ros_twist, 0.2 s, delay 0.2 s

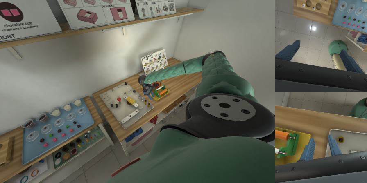R 512 -531 95, -49 -21 -85, -40 92 0, 36. L 625 635 594, 0 0 -100, 0 -100 0, 110. Base. Head -38 47. Camera 123 -48 831, 54 -42 -73, -61 -79 0

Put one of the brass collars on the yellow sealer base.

right_twist: {linear: {x: 0.051, y: 0.087, z: -0.007}, angular: {x: -0.01, y: 0.24, z: -0.52}}
right_gripper: {position: 0.036}
left_twist: {linear: {x: 0.000, y: 0.000, z: 0.000}, angular: {x: 0.00, y: 0.00, z: 0.00}}
left_gripper: {position: 0.110}
cmd_vel: {linear: {x: 0.000, y: 0.000}, angular: {z: 0.00}}
head: {pan: 0.00, tilt: 0.00}
